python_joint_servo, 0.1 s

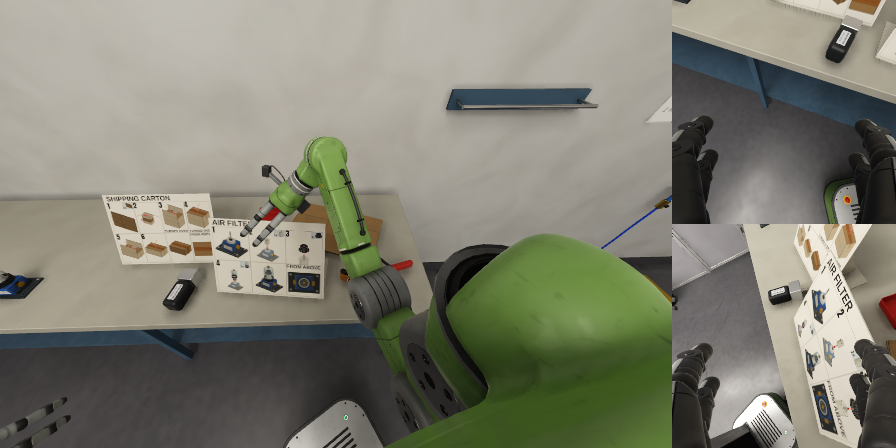R joints 8 -7 91 45 94 -138 115, 562 -99 392, 29 60 -75, 69 -67 -26, 126, tips 18 -74 147, 18 74 147, -18 74 147, -18 -74 147. L joints 57 -31 92 48 71 -111 65, 440 490 232, 61 -11 -79, -17 -98 0, 126, tips 18 74 147, 18 -74 147, -18 -74 147, -18 74 147. Torso joints 836. Base. Head -31 46. Camera 101 -39 824, 59 -36 -72, -52 -85 0
right.servo_j([0.133, -0.121, 1.595, 0.780, 1.638, -2.404, 2.011])
right.gripper.move(0.126)
right.move_thumb(0.018, -0.074, 0.147)
right.move_index(0.018, 0.074, 0.147)
right.move_middle(-0.018, 0.074, 0.147)
right.move_ring(-0.018, -0.074, 0.147)
left.servo_j([0.994, -0.548, 1.609, 0.835, 1.231, -1.937, 1.138])
left.gripper.move(0.126)
left.move_thumb(0.018, 0.074, 0.147)
left.move_index(0.018, -0.074, 0.147)
left.move_middle(-0.018, -0.074, 0.147)
left.move_ring(-0.018, 0.074, 0.147)
torso.move(0.836)
base.move(0.000, 0.000, 0.000)
head.move(-0.549, 0.801)

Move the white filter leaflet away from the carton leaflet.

right.servo_j([0.135, -0.129, 1.602, 0.784, 1.643, -2.407, 2.013])
left.servo_j([0.997, -0.557, 1.613, 0.841, 1.234, -1.939, 1.137])
base.move(0.046, 0.023, -0.102)
